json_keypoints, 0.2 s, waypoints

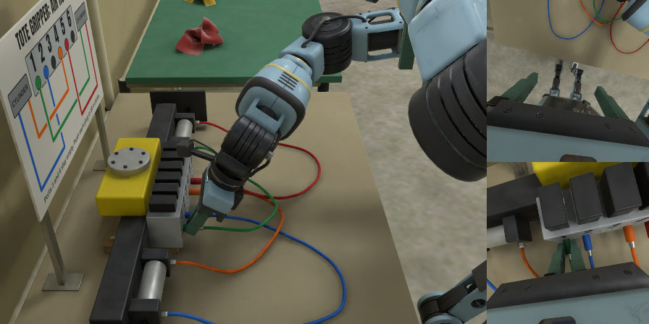R 652 12 58, 50 0 -87, 0 -100 0, 12. L 310 66 377, 0 0 -100, 0 -100 0, 110. Camera 537 752 713, 2 -82 -57, -100 -2 -2
{"right": {"points": [591.8, 11.5, 162.1, 651.7, 27.5, 58.2, 651.6, -4.5, 58.1]}, "left": {"points": [309.7, 65.6, 497.0, 309.7, 0.6, 377.0, 309.7, 130.6, 377.0]}}

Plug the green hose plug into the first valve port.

{"right": {"points": [590.0, 11.6, 162.2, 649.9, 35.6, 58.2, 649.7, -12.4, 58.1]}, "left": {"points": [308.7, 66.0, 497.4, 308.8, 1.0, 377.4, 308.8, 131.0, 377.4]}}
